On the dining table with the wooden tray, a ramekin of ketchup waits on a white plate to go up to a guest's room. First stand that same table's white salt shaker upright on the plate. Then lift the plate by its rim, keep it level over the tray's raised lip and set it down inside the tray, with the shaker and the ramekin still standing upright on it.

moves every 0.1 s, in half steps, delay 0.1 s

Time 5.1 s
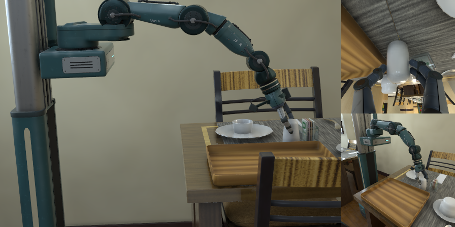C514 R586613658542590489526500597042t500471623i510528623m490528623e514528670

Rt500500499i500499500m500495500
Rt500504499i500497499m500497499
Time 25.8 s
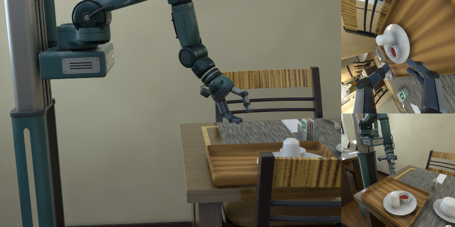C514 R545594627557571459443571542033t500476622i510523623m490523623e493499653

hold
hold
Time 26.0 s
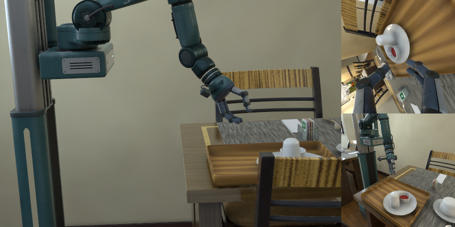C514 R545594627557571459443571542033t500476622i510523623m490523623e493499653

hold
hold
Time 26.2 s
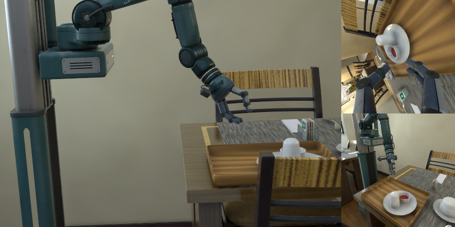C514 R545594627557571459443571542033t500476622i510523623m490523623e493499653

done
